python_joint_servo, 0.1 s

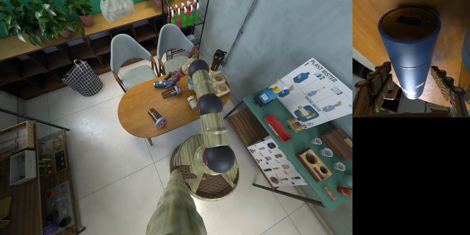R joints -2 76 8 58 63 45 38, 811 198 46, 16 64 -76, -98 0 -21, 79. Torso joints 213. Camera 38 186 1058, 35 -4 -93, -11 -99 0
arm.servo_j([-0.028, 1.324, 0.141, 1.012, 1.100, 0.789, 0.660])
arm.gripper.move(0.079)
torso.move(0.213)

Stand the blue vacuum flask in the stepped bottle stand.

arm.servo_j([-0.028, 1.343, 0.143, 0.997, 1.109, 0.783, 0.650])
